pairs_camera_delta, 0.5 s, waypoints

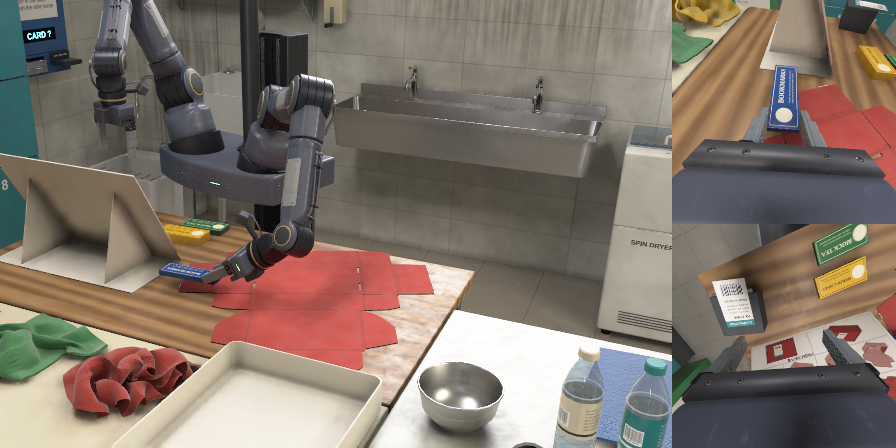R -567 -194 1908, -2 93 37, 79 24 -57, 110. L -271 110 1631, -82 35 46, 35 -33 88, 44. Base. Camera 751, 2 -93 -36

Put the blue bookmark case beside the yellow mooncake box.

R: position x=+0 y=+0 z=+0 rotation rx=-0.1 ry=+0.0 rz=+0.0 | L: position x=+41 y=-46 z=+125 rotation rx=+0.2 ry=+1.9 rz=+0.9 grip=-11 | base forward=+0 left=+0 turn_left=+0.0
